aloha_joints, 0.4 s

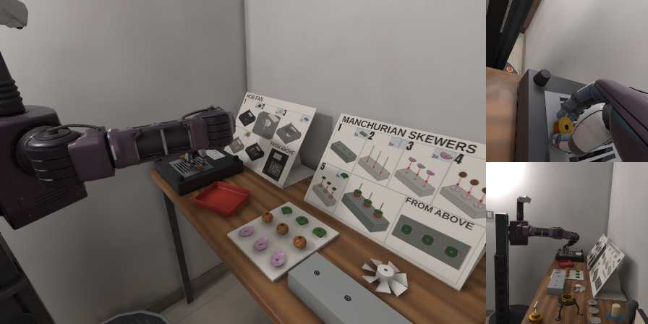R joints 90 31 -101 76 131 -76 -89, 487 -65 72, 0 0 -100, -58 81 0, 19, tips 11 22 105, 20 53 105, 5 56 105, -9 35 47, -18 35 43. Torso joints 641. Base. Camera -71 -706 491, 71 55 -44, 59 -81 -5
[1.576, 0.532, -1.769, 1.321, 2.281, -1.327, -1.554, 0.24, 0.011, 0.022, 0.105, 0.020, 0.053, 0.105, 0.005, 0.056, 0.105, -0.009, 0.035, 0.047, -0.018, 0.035, 0.043, 0.641, 0.000, 0.000, 0.000]

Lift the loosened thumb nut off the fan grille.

[1.601, 0.539, -1.760, 1.347, 2.282, -1.323, -1.512, 0.05, 0.010, 0.035, 0.101, 0.019, 0.048, 0.104, 0.005, 0.051, 0.103, -0.009, 0.035, 0.047, -0.018, 0.035, 0.043, 0.641, 0.000, 0.000, 0.000]
